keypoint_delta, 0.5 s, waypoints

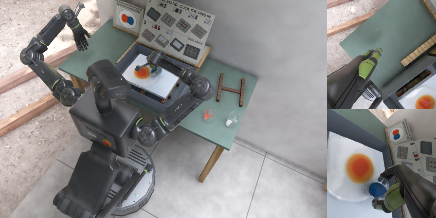R 8 1058 968, 26 96 10, -39 1 92, 47, tips 15 13 124, 24 75 125, 7 75 125, -10 43 56, -22 42 51. L -347 990 1081, 74 61 -28, 49 -77 -41, 28, tips 56 -103 74, 27 -143 97, 4 -150 106, -17 -145 98, -40 -123 85. Base. Camera 2002, 5 84 55, 100 -6 0

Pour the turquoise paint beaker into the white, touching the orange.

R466515485551472537563472510t502518498i499491498m500491498r500500500l500500500 L500500500502497498498503502t500500500i499501500m500497496r500500500l500500500 B500500500
